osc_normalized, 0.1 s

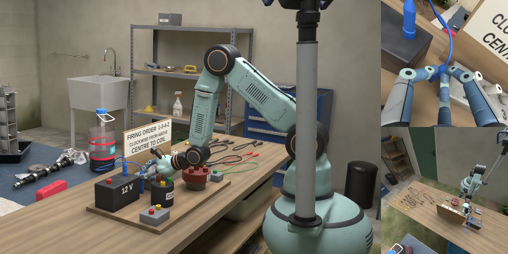R 580 47 931, 88 7 -47, 8 -100 1, 4, tips 0 -21 145, 7 1 147, -2 1 146. Base. Camera -308 1262 1491, 48 -84 -24, -86 -50 3

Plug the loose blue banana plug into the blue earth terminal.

[0.000, 0.000, 0.000, 0.000, 0.000, 0.000, 0.33, 0.000, 0.000, 0.000, 0.000, 0.000, 0.000, 0.000, 0.000, 0.000, 0.000, 0.000, 0.000]
